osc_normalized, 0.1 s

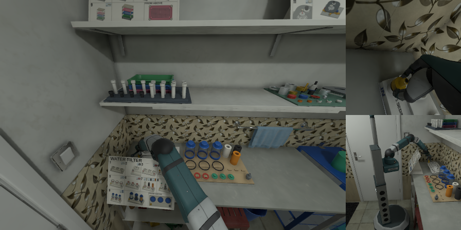R 739 236 71, 0 0 -100, 95 31 0, 17, tips 15 25 124, 15 69 125, 6 44 72. Base. Camera 28 149 847, 83 -23 -50, -27 -96 0

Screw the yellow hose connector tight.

[0.000, 0.000, 0.000, 0.000, 0.000, 0.000, 0.56, 0.002, -0.020, 0.000, 0.001, 0.019, -0.001, 0.000, 0.000, 0.000, 0.000, 0.000, 0.000]
